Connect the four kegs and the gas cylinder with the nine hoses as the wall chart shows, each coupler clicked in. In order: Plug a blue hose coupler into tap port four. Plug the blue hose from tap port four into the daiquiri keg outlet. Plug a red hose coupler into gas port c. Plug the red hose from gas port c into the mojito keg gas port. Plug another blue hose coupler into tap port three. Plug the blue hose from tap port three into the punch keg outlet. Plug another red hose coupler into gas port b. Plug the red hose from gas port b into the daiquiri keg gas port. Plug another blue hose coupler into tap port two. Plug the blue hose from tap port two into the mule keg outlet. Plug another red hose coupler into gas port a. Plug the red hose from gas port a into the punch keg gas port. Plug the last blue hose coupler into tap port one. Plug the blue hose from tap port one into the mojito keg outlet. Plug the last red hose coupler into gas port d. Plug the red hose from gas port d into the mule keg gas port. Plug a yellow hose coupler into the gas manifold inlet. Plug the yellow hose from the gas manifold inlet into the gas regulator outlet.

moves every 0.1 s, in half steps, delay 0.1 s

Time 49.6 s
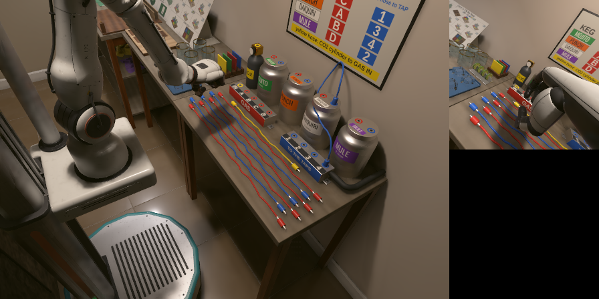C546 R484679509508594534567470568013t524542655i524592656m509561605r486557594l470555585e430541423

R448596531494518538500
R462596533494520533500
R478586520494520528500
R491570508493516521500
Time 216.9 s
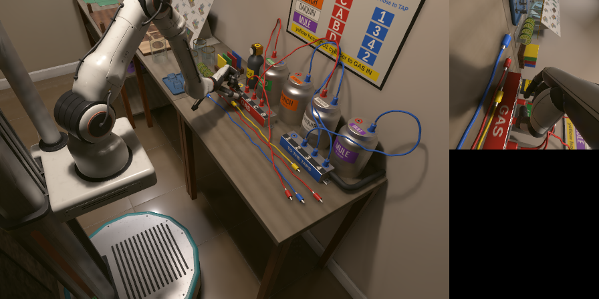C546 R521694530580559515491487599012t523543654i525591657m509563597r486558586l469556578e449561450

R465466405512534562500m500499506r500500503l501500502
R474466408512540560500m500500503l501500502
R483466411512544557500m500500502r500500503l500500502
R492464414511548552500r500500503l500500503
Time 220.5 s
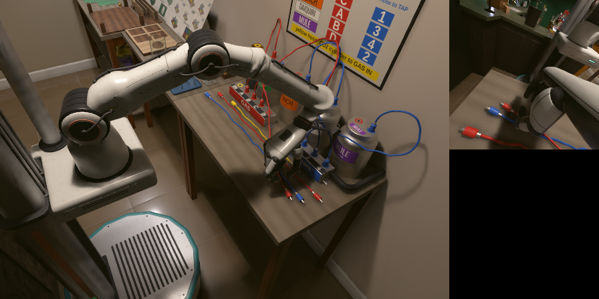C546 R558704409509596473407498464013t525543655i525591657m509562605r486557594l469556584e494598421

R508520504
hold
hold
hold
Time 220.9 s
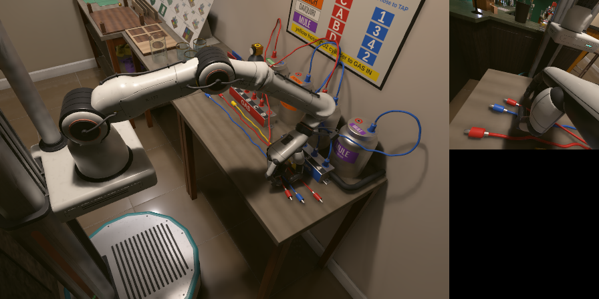C546 R560708410510594467405500469013t525543655i525591657m509562605r486557594l469556584e495602422

hold
hold
R496498501
hold
hold
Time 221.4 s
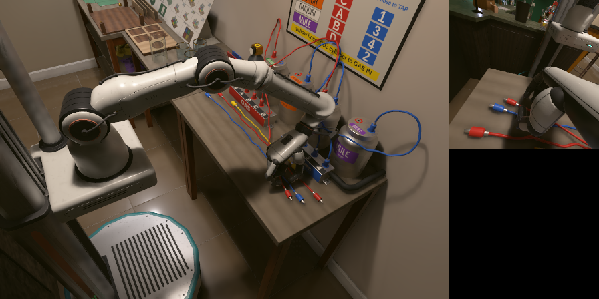C546 R560708410511594467405500469013t525543655i525591657m509562605r486557594l469556584e495601422

hold
R503506485
R506514469502498499500
R507518464
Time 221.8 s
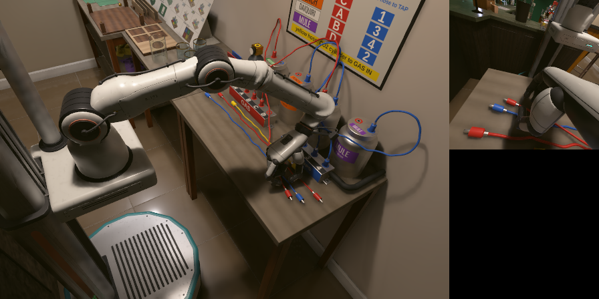C546 R561709408511594467405500469013t525543655i525591657m509562605r486557594l469556584e495602421

R500516472500500500500
R486510483499510498500
R471506490499518498500
R472506494500516500500
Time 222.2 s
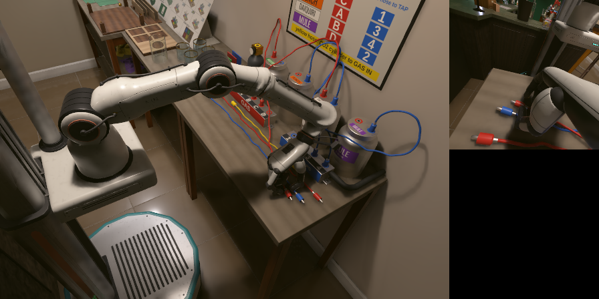C546 R559712403510594467404501473013t525543655i525591657m509562605r486557594l469556584e496602418

R482512497500510500500
R490514498500506500500
R494512499
R497506500
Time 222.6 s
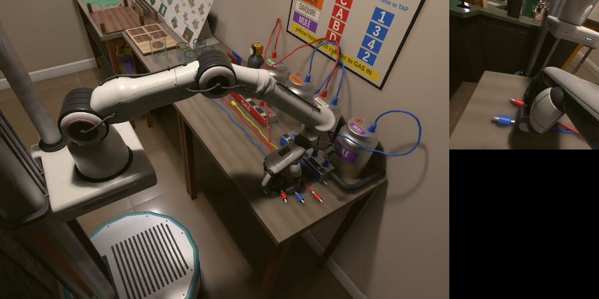C546 R556715402508594466402501480013t525543655i525591656m509562605r486557594l469556584e496603417

hold
Rt500499500
hold
R499502498
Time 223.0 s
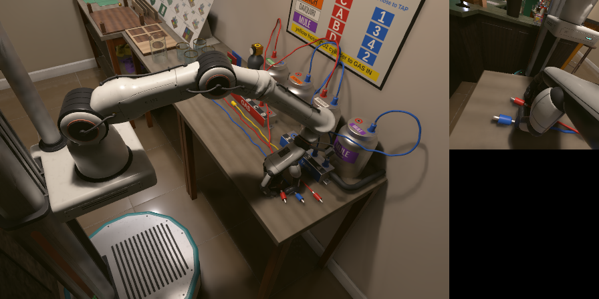C546 R556715402508594466402501480013t525543654i525591656m509562605r486557594l469556584e496603417

R499502493t499499501
R501500489
R500500490
hold
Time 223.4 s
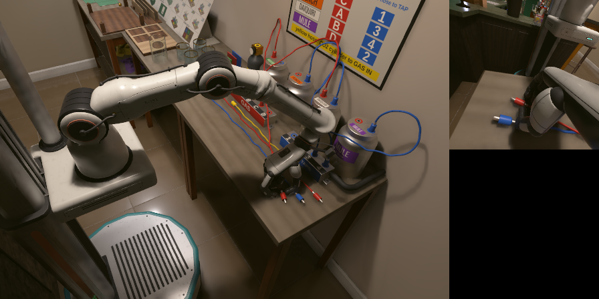C546 R556715401508594466402501480013t524542654i525591656m509562605r486557594l469556584e497603417

R497502497
hold
Rt501502501i500497501
R497504497t501505500i500495500
R497506497
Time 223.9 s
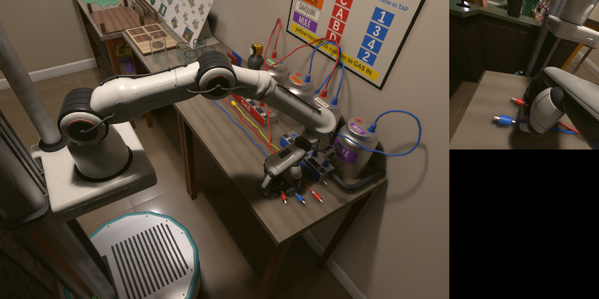C546 R556715401508594466402501480012t524543655i525590657m509562605r486557594l469556584e497603417

Ri500495500
Rt500502500i501495500
hold
Rt500503500i501496500
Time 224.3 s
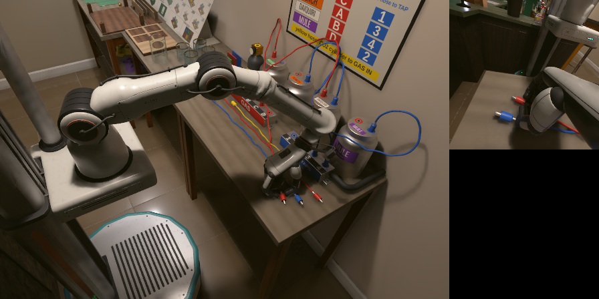C546 R557715400508594466402501480005t525547654i526584656m509562605r486557594l469556584e497603416

R496500498t500499500i499500500
R496494498t500505498i500494497m500500498r500500498l501500499
R496484498t501513495i502487494m500499495r500500496l501501496
R497474500r500500496
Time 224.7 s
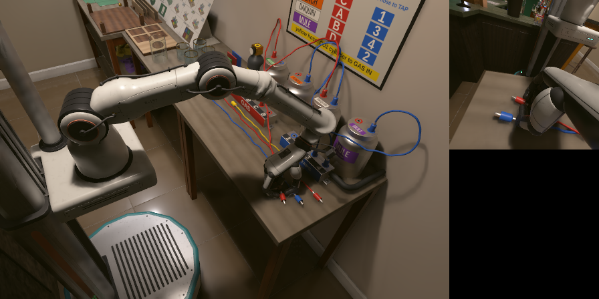C546 R556714400508594466402501480003t525548654i526582656m509562604r486557593l470556584e496602416

R500464500t501508497i501493497m500500495r500500496l501501496
R500462500i501494497m500500495r500500496l501501497
R499474498t501507497r500501496l501501497
Rm500500496r500501496l500501497
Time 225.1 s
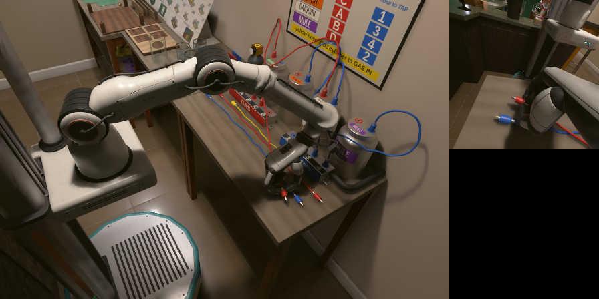C546 R556707400508594467402501480001t524548654i526581656m509561597r486557587l470557578e495597416

Rm500500496r500501496l500501497
R497500500
R496494501502500499500m500501496r500501496l500501497
R492466499509504498500
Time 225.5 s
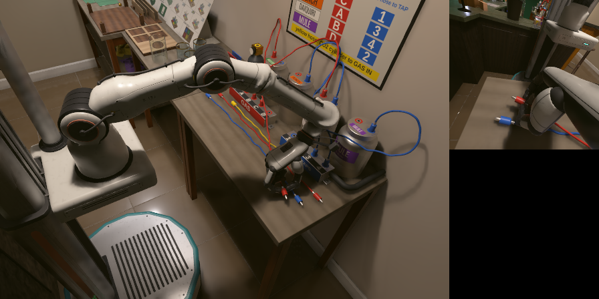C546 R556707400507594467402501480002t524548654i526581656m509561593r486558583l470559575e495597416

R484434500519510495500t501508497i502492497r499502497l500501498
R477408503529514492500t501510496i502491496m500502498
R469396507535516490500t501511495i502489494r499502499
R466394512540518489500t502513494i502488493r500502499
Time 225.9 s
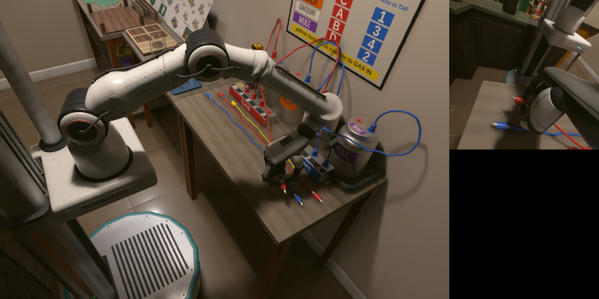C546 R553693402511598481401508488002t524548654i526581656m509564589r486560580l469560573e486577409

R463394517543520486500t502515493i502486492
R462398520543520483500t502516493i503485492
R460396524543522481500t502517493i503484492
R460398527544522478500
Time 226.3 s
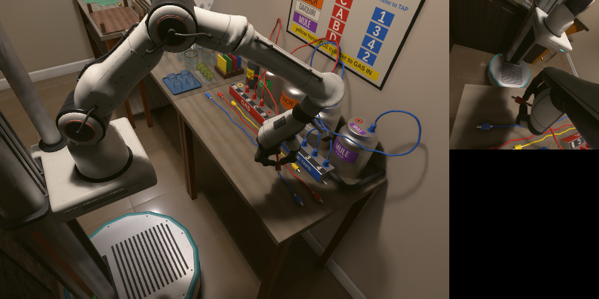C546 R546671407523597508403523506002t524549654i526580655m509564589r486561579l469560572e468555401

R460400530543524473500
R459404533541526472500
R460406537541526472500
R463410540540524470500
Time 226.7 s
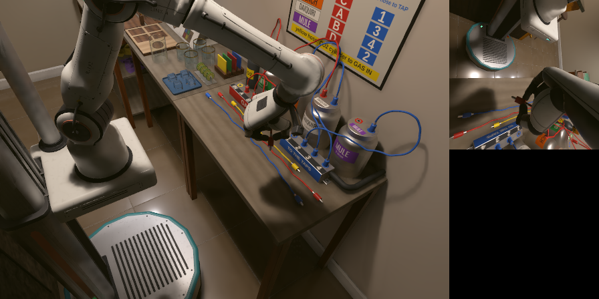C546 R539650415546584529413536533002t524549654i526580656m509564589r486561579l469560572e442541397

R466416548537522470500
R471424557535520470500
R483438568534516472500
R491450579532514477500
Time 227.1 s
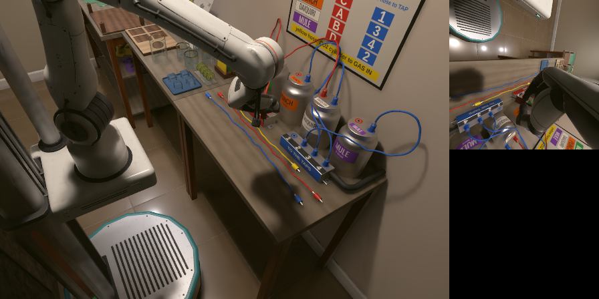C546 R534632427569561539430543557002t524549654i526580656m509564589r486561579l469560572e418536399

R502468586532512482500
R509484591530510486500
R517500589529510492500
R525508588527510496500
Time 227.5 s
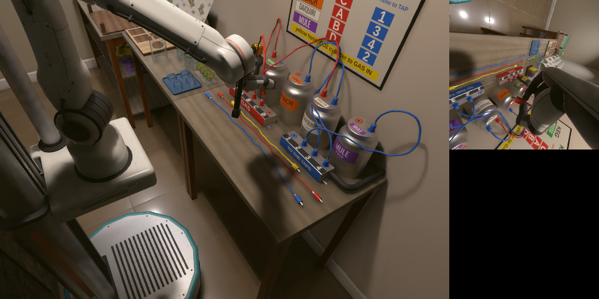C546 R536625446579544543441537572002t524549654i526580656m509564589r486561579l469560572e414536400

R531512590526512497500
R534514591523512497500
R539514590520512499500
R542512587518512501500
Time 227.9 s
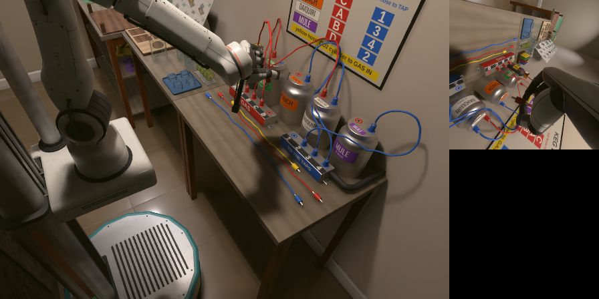C546 R544628465584536541449524583002t524549654i526580656m509564589r486561579l469560572e424537402

R547512588517514499500
R551512590516516500500
R558510595514516502500
R562508594513516500500
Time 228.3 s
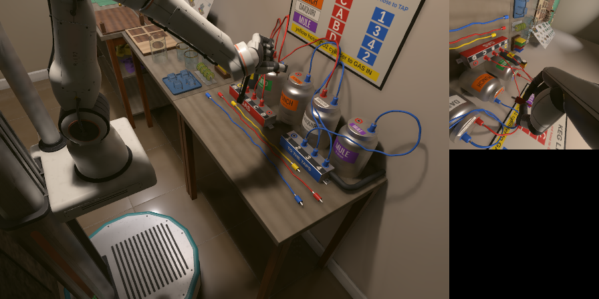C546 R556631484588533535459513590002t524549654i526580656m509564589r486561579l469560572e437540408

R568506597513518500500
R572506599514518502500
R576506601514518502500
R575508596514516502500
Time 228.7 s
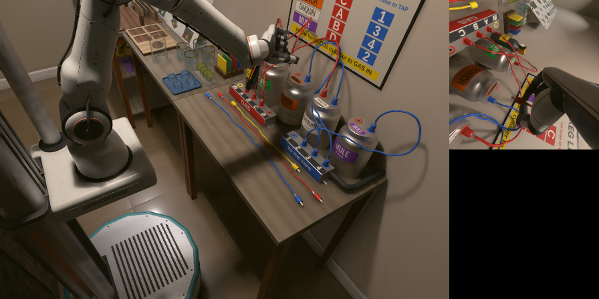C546 R572632505591532525473504596002t524549654i526580656m509564589r486561579l469560572e451547421

R560506580512510498500
R542502559509506498500
R519498531506502498500
hold
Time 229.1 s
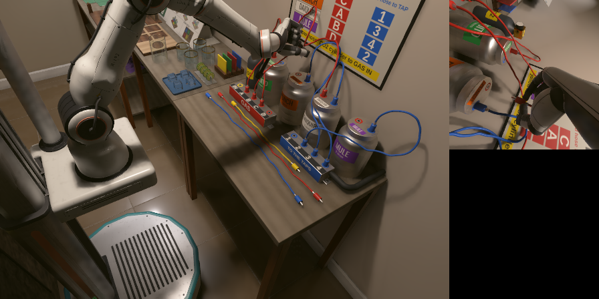C546 R584634520593532519481498598002t524549654i526580656m509564589r486561579l469560572e459555429

R497498500
Rt502512495i502489495m500500499l500500499
Rt502508497i501493497r499501499
hold
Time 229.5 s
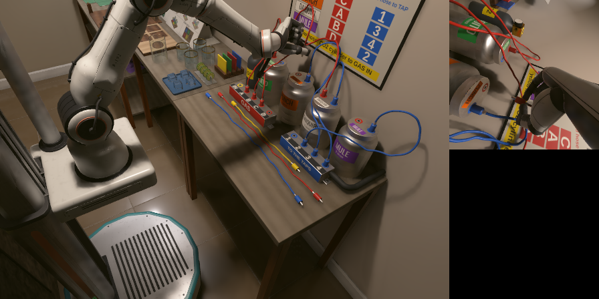C546 R584634520593531520480497598002t524549654i526580656m509564588r486561579l469560572e459555429

R500496497
Rt501508497m500500501
hold
hold
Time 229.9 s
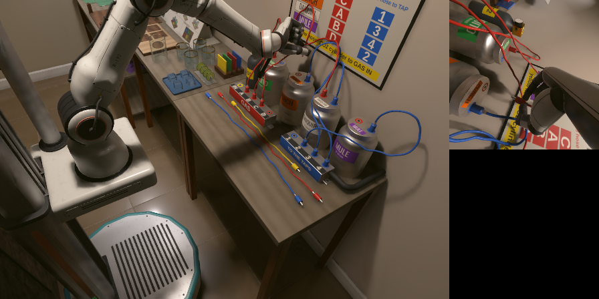C546 R585633520593531520480497598003t525548655i526581656m509564588r485562579l468560572e459555429

R499530498499500498500
R499562498496500498500
R499578498493500498500
R496570498493500498500t501507497i501494497
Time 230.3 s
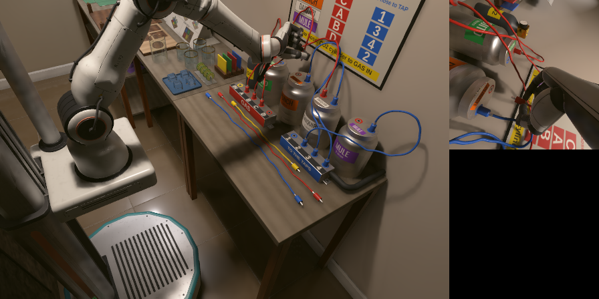C546 R585642520593531519480499598003t524548655i526581656m509564589r485562579l468560572e463559431

R496552498
R497528497i501493497
R497514497
R497510497
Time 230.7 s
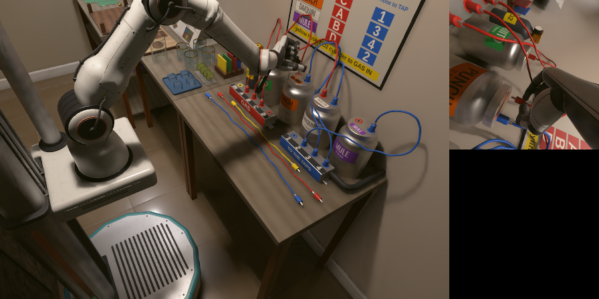C546 R585652520593531519480502598003t524548655i526581656m509564589r485562579l468560572e465562433

R499510498
R500508497
R500504497
Rt501508497l501499501
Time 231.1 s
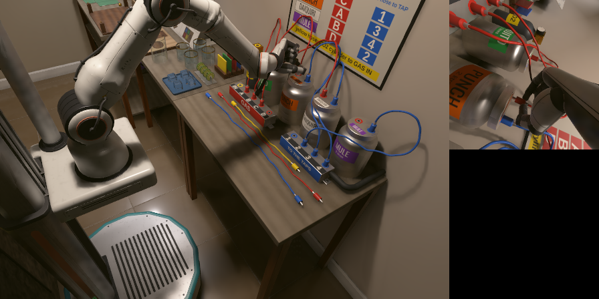C546 R585654520593531519480502598003t524548654i526581656m509564589r485562579l468560572e466563434

Rt501510496i501491496
Rt502511495i502490495
Rt502514494i502487494
R499504498t502517493i503485492
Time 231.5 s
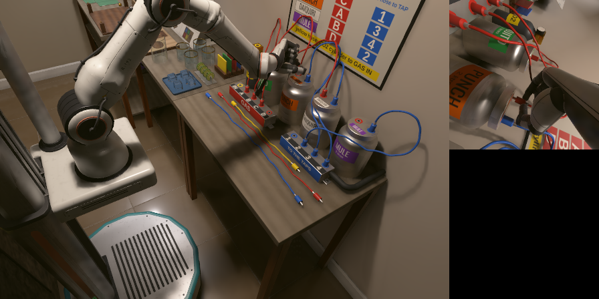C546 R585654520593531519480502598003t524549654i526581656m509564589r485562579l468559572e466563434

R497506497t502518492i503484491
R497510497t503517492
R499512496
R499516496
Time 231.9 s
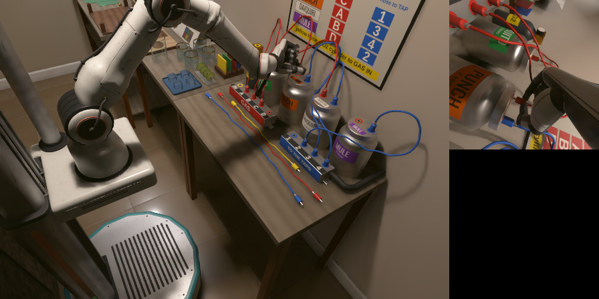C546 R585655520593531519480501598002t523549654i526580656m509564589r485562579l468559572e467563434

R499514496
R498518494
R499522493
R499526493
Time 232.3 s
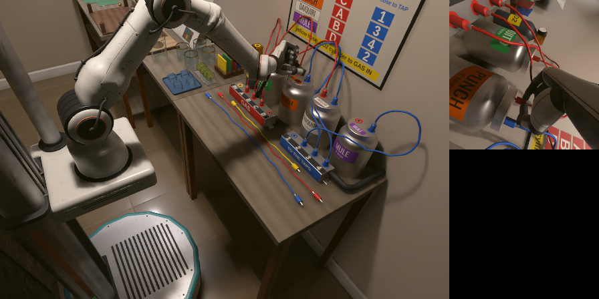C546 R585656520593530519480501598002t523549654i526580656m509564589r485562579l468559572e467564434

R499528493
hold
hold
R499520493
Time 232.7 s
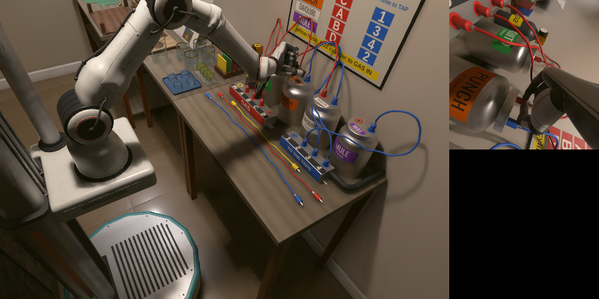C546 R585657520593531519480501598002t522550654i526581656m509564589r485562579l468559572e468565435

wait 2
R499510496t504515494i503486493m500499501r500499501
R499500498t503506497i501495497m500498507r501497504l501499502
R496498498t502496501i499506500m500501510r500498508l501498506
R491498495t501493501i498510500m500499513r500498508l501497507
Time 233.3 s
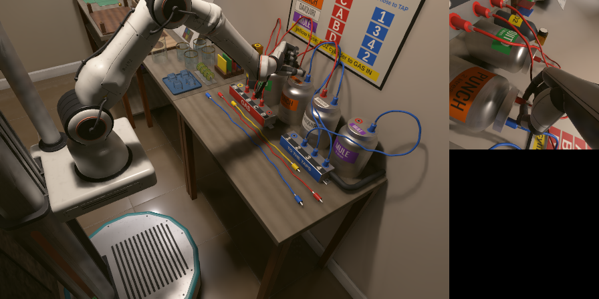C546 R585657520593531519480501598003t523548654i526582656m509563595r486559583l469558575e467564434

R478494492t501492502i498511501
R464490488t500495501i499508501m500498505r500500503l500500502
R450488460t500499500m500500503r500500503l501500502
R439488434i500501500r500500503l501500502
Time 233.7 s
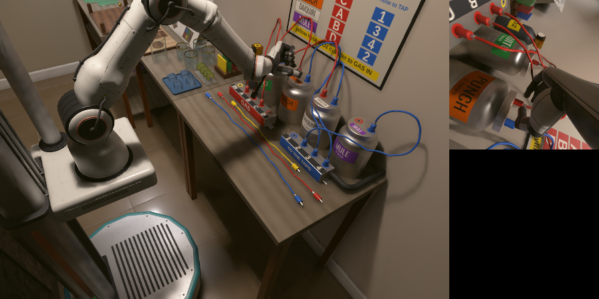C546 R577656517593531519480502598015t524541655i524594657m509562604r486559589l469556580e463559432

R436486418i500498500r500500503l501500502
R436488418i500497500r500500502l500500503
R438490419r500499502
R435488419
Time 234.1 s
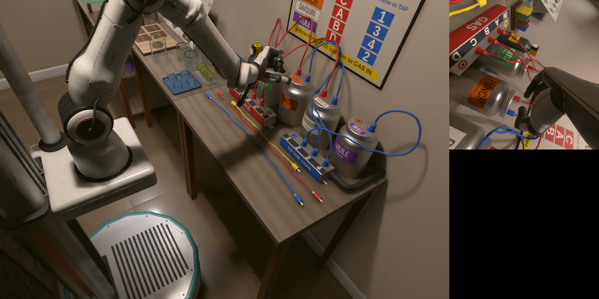C546 R563653500593531520479501598013t524542655i524592657m509562605r486558593l469556584e454550423

R435488416r500499501l501500501
R436488418
R436488418
R434488417
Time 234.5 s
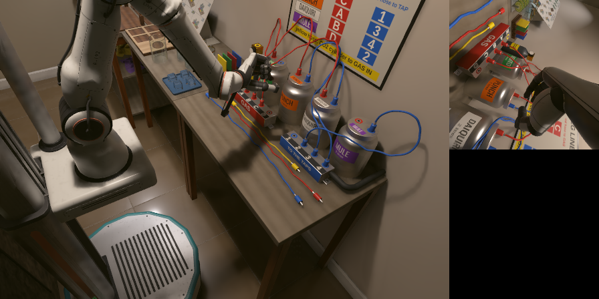C546 R549651482593531520479501598013t524542655i524591657m509562605r486557594l470556585e443542413

R435488419
R439490424
R464494452
R490498485
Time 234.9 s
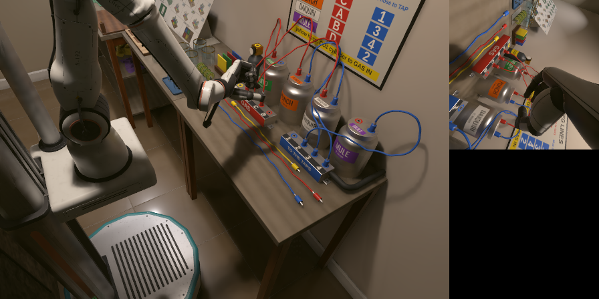C546 R536649468593530520479501598013t524542655i524591657m509562605r486557594l470556585e432538406

hold
hold
R503472495501496494500
R506448488501490489500
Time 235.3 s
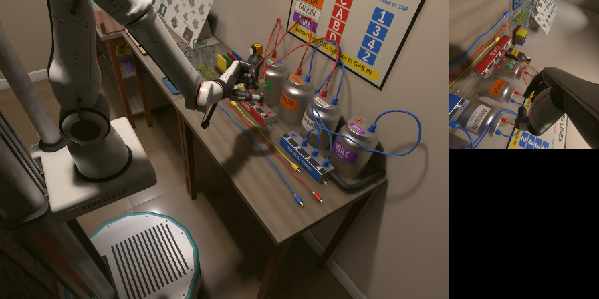C546 R537647468593529520478502598013t524542655i524591657m509562605r486557594l470556585e430538405

R505454465501490492500
R506476441499490496500
R513500433496488501500
R520514435495488504500
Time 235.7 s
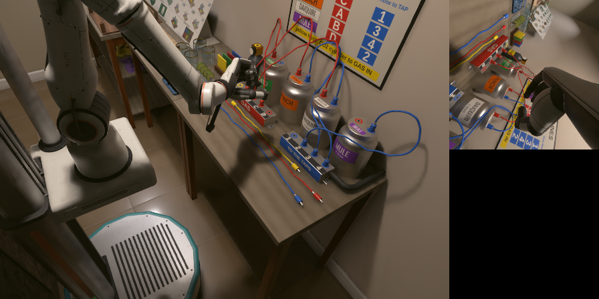C546 R538641458592526528470504595013t524542655i524591657m509562605r486557594l470556585e428537402

R521524440494486505500
R518528442493484508500
R517530445492482509500
R518530449490480510500
